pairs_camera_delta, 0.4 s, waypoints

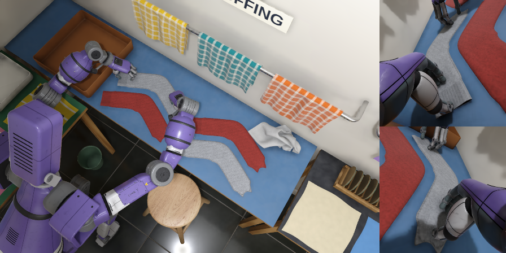R -65 -93 1457, -1 36 93, -43 -85 32, 44, tips 15 17 124, 21 76 125, 4 77 125, -12 77 122. L -317 -242 1511, -1 35 94, -100 -6 1, 44, tips 15 -17 124, 21 -76 125, 4 -76 125, -12 -77 122. Base. Camera 2126, 1 -35 -93

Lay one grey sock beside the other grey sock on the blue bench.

R: position x=+0 y=+2 z=+5 grip=+1 thumb thumb_x=+0 thumb_y=-1 thumb_z=+0 index index_x=+1 index_y=+2 index_z=+0 middle middle_x=+0 middle_y=-1 middle_z=+0 ring ring_x=+0 ring_y=+0 ring_z=+0 | L: position x=+0 y=+2 z=+4 grip=+1 thumb thumb_x=+0 thumb_y=+0 thumb_z=+0 index index_x=+0 index_y=-1 index_z=+0 middle middle_x=+0 middle_y=+0 middle_z=+1 ring ring_x=+0 ring_y=+0 ring_z=+0 | base forward=+0 left=+0 turn_left=+0.0
